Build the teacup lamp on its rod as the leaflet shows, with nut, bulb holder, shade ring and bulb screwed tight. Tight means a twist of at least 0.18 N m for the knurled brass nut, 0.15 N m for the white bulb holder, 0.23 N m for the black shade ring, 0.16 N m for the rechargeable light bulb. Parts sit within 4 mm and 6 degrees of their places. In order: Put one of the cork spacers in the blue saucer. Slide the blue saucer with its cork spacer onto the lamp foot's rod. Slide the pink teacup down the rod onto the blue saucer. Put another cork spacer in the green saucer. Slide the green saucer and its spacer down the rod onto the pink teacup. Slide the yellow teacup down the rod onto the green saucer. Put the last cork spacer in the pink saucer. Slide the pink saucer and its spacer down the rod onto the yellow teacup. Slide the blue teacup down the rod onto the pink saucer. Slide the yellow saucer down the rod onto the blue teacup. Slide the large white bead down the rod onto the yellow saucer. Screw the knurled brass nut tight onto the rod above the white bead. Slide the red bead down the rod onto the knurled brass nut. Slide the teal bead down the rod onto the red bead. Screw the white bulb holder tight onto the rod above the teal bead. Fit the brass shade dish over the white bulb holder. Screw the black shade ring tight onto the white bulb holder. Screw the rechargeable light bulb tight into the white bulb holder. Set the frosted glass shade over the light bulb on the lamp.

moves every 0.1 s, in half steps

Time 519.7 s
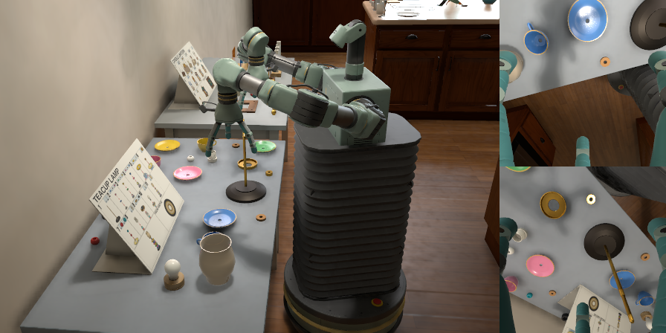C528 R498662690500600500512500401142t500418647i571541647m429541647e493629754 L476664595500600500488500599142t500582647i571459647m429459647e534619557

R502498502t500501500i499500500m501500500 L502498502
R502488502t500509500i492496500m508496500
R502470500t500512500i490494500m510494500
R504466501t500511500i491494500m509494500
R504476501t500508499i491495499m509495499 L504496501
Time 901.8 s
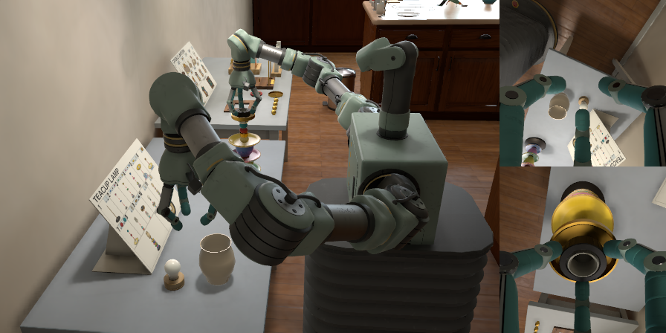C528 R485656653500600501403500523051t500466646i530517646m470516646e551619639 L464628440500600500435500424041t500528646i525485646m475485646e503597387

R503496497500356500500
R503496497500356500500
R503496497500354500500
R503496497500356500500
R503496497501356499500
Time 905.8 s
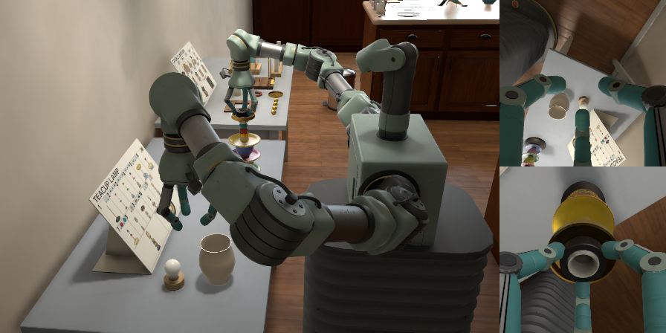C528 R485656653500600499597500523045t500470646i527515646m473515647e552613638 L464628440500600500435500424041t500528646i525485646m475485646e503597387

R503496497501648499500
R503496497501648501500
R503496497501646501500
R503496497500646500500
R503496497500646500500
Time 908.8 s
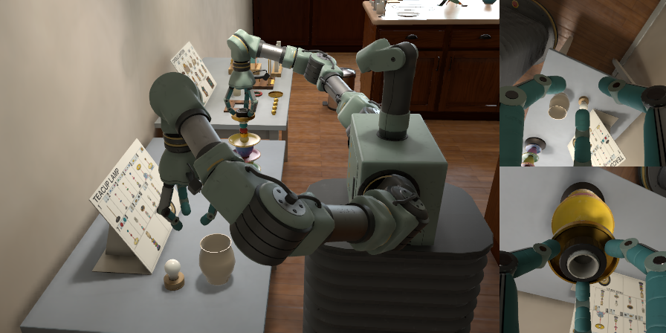C528 R485657653500600500483500401055t500464647i531518647m469518646e552616638 L464628440500600500435500424041t500528646i525485646m475485646e503597387

R503496497500354500500
R503496497500354500500
R503496497501354501500
R503496497501354501500
R503496497501354501500
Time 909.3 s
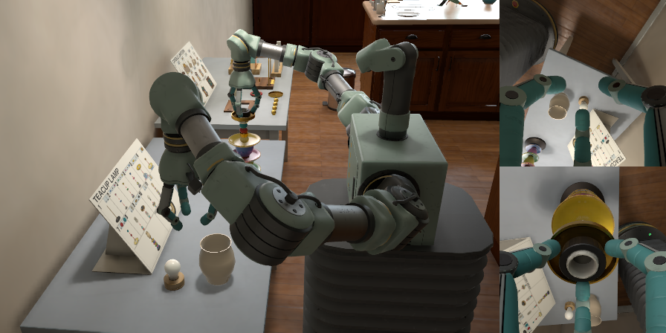C528 R485657653500600500579500439056t500464647i531518647m469518646e553614638 L464628440500600500435500424041t500528646i525485646m475485646e503597387

R503496497500354500500
R501496499500354500500
R501496499500354500500
R503496497500354500500
R503496497500354500500
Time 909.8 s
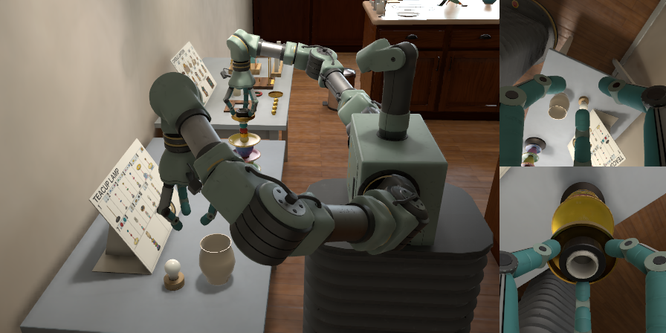C528 R485657653500600500595500531056t500464647i531518647m469518646e553611637 L464628440500600500435500424041t500528646i525485646m475485646e503597387

R503496497500354500500
R503496497500354500500
R503496497501354501500
R503496497500354500500
R503496497500374500500t500506500i495497500m504498500
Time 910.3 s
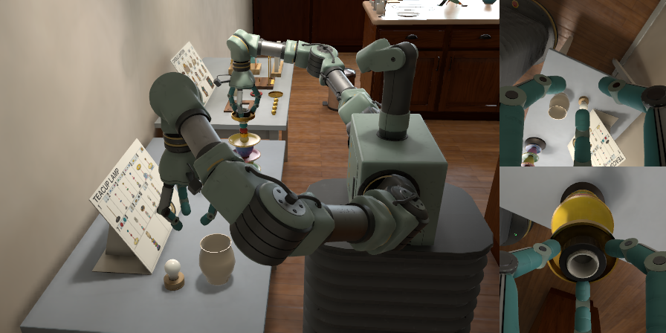C528 R485657653500600500507500600056t500464647i531518647m469518646e553609637 L464628440500600500435500424041t500528646i525485646m475485646e503597387

R503496497500412500500
R503496497500450500500t500506500i495497500m504498500
Rt500500499i500500499m504498500
R501498499500492500500t500510497i489493496m510494497
Rt500519493i478486490m521488491
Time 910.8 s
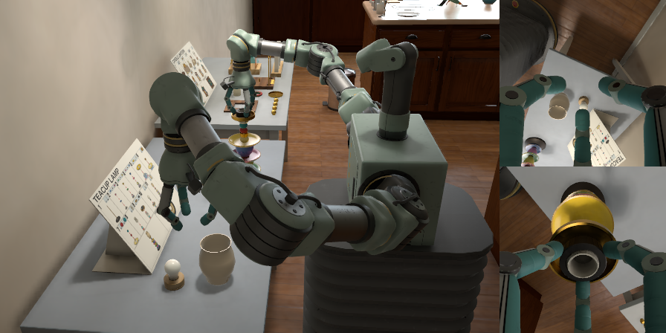C528 R485657653500600500467500594048t500468647i528517647m472516647e553608637 L464628440500600500435500424041t500528646i525485646m475485646e503597387

Rt500526489i469481483m529483484
Ri471482484
R503496497500508500500
R503496497500548500500
R503496497500594500500e492520503
R501496499501630501500
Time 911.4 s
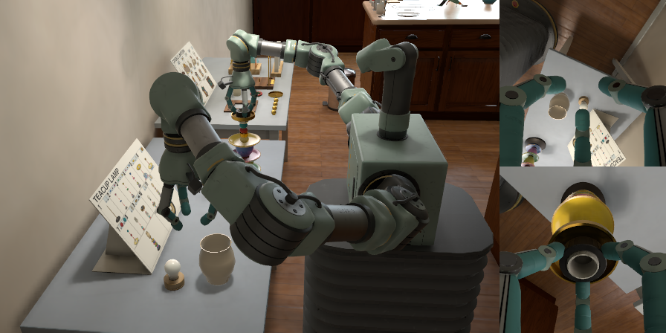C528 R485657653500600500489500599045t500470646i526516646m473516646e553609637 L464628440500600500435500424041t500528646i525485646m475485646e503597387

R504496499501644501500
R504496499500648500500
R504496499500648500500
R503496497500648500500
R503496497500648500500
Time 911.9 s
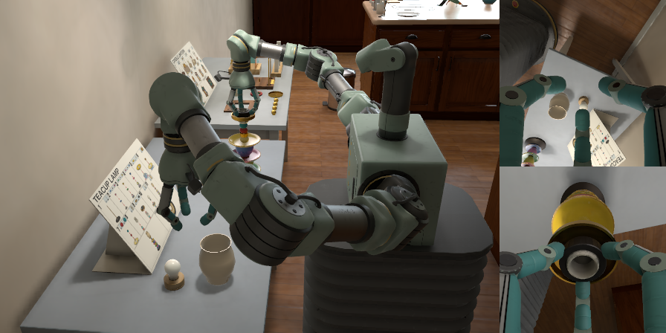C528 R485657653500600500582500557045t500470646i526516646m474516646e552613638 L464628440500600500435500424041t500528646i525485646m475485646e503597387

R503496497500646500500
R503496497500644500500
R503496497500644500500
R503496497500646500500
R503496497500646500500
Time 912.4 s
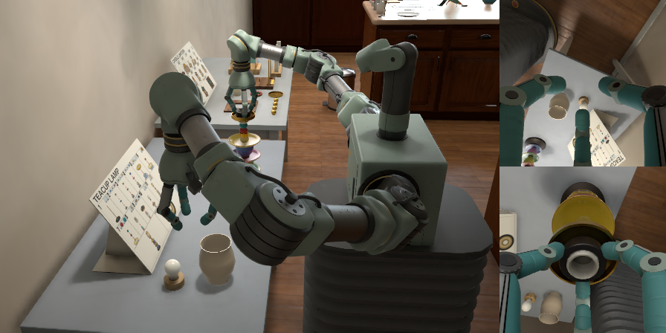C528 R485657653500600500589500455045t500470646i526516646m474516646e552616638 L464628440500600500435500424041t500528646i525485646m475485646e503597387

R503496497500648500500
R503496497500648500500
R503496497500648500500
R503496497500648500500
R503496497500648500500
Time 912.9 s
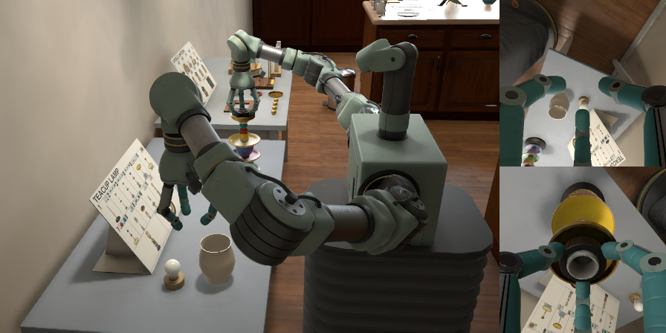C528 R485657653500600500501500400045t500470646i526516646m473516646e551619639 L464628440500600500435500424041t500528646i525485646m475485646e503597387

R503496497500648500500
R503496497500648500500
R503496497500648500500
R503496497500648500500
R503496497500648500500
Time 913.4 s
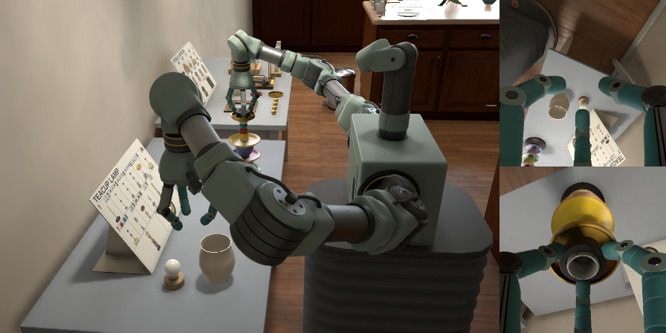C528 R485657653500600500412500453045t500470646i526516646m474516646e550622639 L464628440500600500435500424041t500528646i525485646m475485646e503597387

R503496497500648500500e490508499
R503496497500648500500
R503496497500642500500t500519493i476485489m523486489
R503496497501602501500t500508498i491494497m509494497
R503496497501548501500t500499500i501500500m499500500
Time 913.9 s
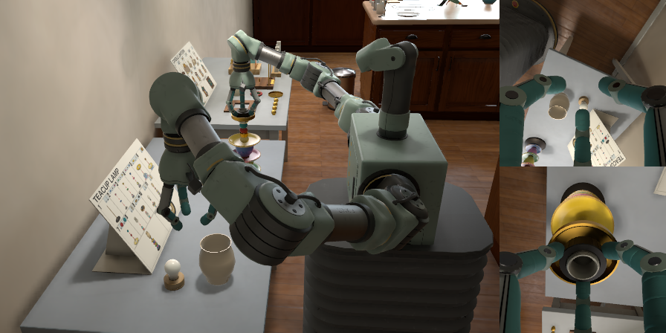C528 R485657653500600500411500545045t500470646i527516646m474516646e549624639 L464628440500600500435500424041t500528646i525485646m475485646e503597387

R503496497500478500500t500498500i501501500m498501500e500482497
R501496499500420500500t500497500i502501500m497501500e503468497
R501496499500384500500i502501500m498501500
R503496497500368500500t500498500
R503498497500364500500
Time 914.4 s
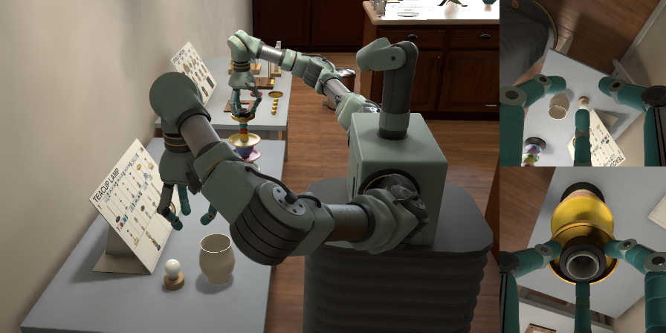C528 R485657653500600500400500503053t500466647i530518647m470517646e551620639 L464628440500600500435500424041t500528646i525485646m475485646e503597387

R503496497500362500500i501500500
R503496497500360500500t500499500
R501496499500360500500
R503496497500360500500m499500500
R501496499500362500500
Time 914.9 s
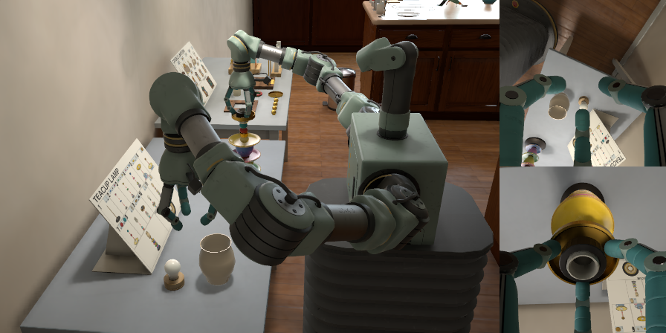C528 R485657653500600500446500416054t500465647i531518647m470518646e552618639 L464628440500600500435500424041t500528646i525485646m475485646e503597387

R503496497500362500500
R503496497500362500500
R503496497501362501500
R503496497500360500500
R501496499500360500500
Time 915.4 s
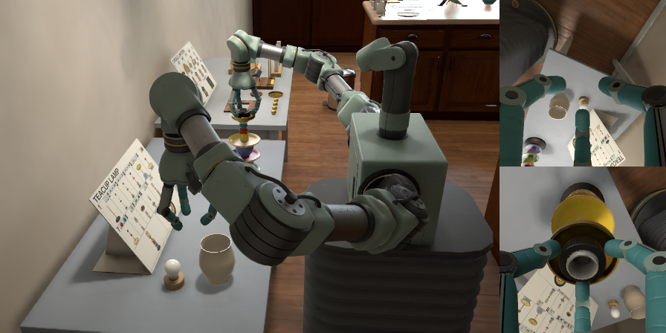C528 R485657653500600500544500410055t500465647i531518647m469517646e552615638 L464628440500600500435500424041t500528646i525485646m475485646e503597387

R503496497500360500500
R503496497500362500500
R503496497500362500500
R503496497500362500500
R501496499500360500500
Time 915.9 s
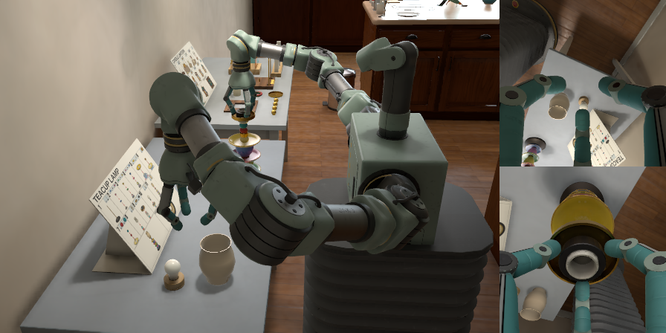C528 R485657653501600500600499491055t500465647i531518647m469517646e552613638 L464628440500600500435500424041t500528646i525485646m475485646e503597387

R503496497500360500500
R503496497500360500500
R503496497500362500500
R503496497499366501500t500503500i497498500m503499500
R503496497500394500500t500505500i495497500m504498500
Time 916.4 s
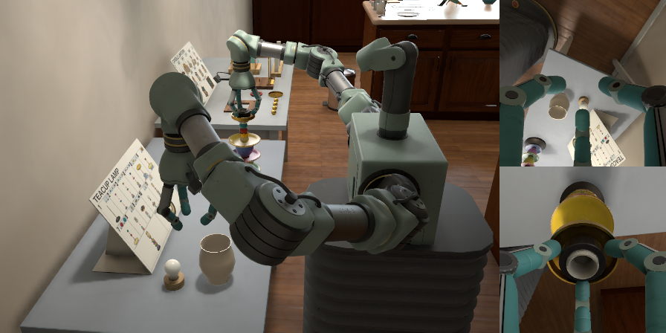C528 R485657653500600500560500580054t500465647i530517647m469517646e553611638 L464628440500600500435500424041t500528646i525485646m475485646e503597387

R503496497500428500500t500505500
R503496497500464500500t500500499i499500500m504498500
Rt500504499i494496498m505497499
Rt500514496i483489493m516491494
Rt500523492i473483486m526486487
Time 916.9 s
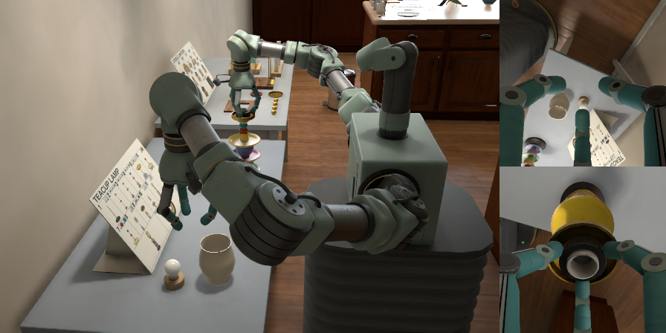C528 R485657653500600500531500595047t500468646i527517647m473515646e553610637 L464628440500600500435500424041t500528646i525485646m475485646e503597387

Rt500525489i470481483m529484484
Rt500524490m528484485
R501496499500520500500
R501496499500564500500
R501496499500606500500
